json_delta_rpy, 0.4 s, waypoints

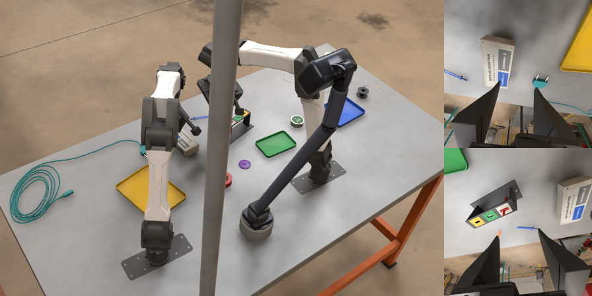R 395 -127 119, 30 -1 -95, -1 100 -1, 75. L 406 69 82, 25 5 -97, -11 99 2, 66. Camera -646 619 1227, 57 -41 -71, -54 -84 6

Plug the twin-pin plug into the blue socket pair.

{"right": {"position": {"x": -2.5, "y": 80.9, "z": -7.4}, "rotation": {"roll": 1.2, "pitch": -9.3, "yaw": 2.1}}, "left": {"position": {"x": 23.0, "y": 40.1, "z": -14.1}, "rotation": {"roll": -0.2, "pitch": -0.6, "yaw": 1.2}, "grip": 0.84}}
